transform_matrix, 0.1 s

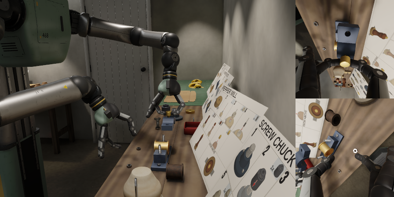R 422 -78 113, 55 6 -83, -67 -57 -48, 52, tips 0 -36 145, 23 102 129, 0 34 147, -23 102 129. L 564 56 163, -2 -39 -92, 100 -1 -2, 16, tips 0 18 129, 23 -87 141, 0 -16 131, -23 -77 146. Base. Camera 676 -868 435, -20 96 -21, 98 19 -4
right matrix: 0.503 -0.668 0.548 0.422 -0.821 -0.567 0.063 -0.078 0.269 -0.481 -0.834 0.113; gripper: 0.052; thumb: 0.000 -0.036 0.145; index: 0.023 0.102 0.129; middle: 0.000 0.034 0.147; ring: -0.023 0.102 0.129
left matrix: -0.001 1.000 -0.019 0.564 0.922 -0.006 -0.387 0.056 -0.387 -0.018 -0.922 0.163; gripper: 0.016; thumb: 0.000 0.018 0.129; index: 0.023 -0.087 0.141; middle: 0.000 -0.016 0.131; ring: -0.023 -0.077 0.146
base: 0.000 0.000 0.000

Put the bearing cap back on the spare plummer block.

right matrix: 0.416 -0.749 0.516 0.418 -0.892 -0.445 0.074 -0.090 0.174 -0.491 -0.854 0.117; gripper: 0.053; middle: 0.000 0.035 0.147
left matrix: -0.010 1.000 -0.019 0.550 0.929 0.003 -0.369 0.014 -0.369 -0.021 -0.929 0.155; gripper: 0.002; thumb: 0.000 0.007 0.121; index: 0.023 -0.089 0.140; middle: 0.000 0.005 0.117
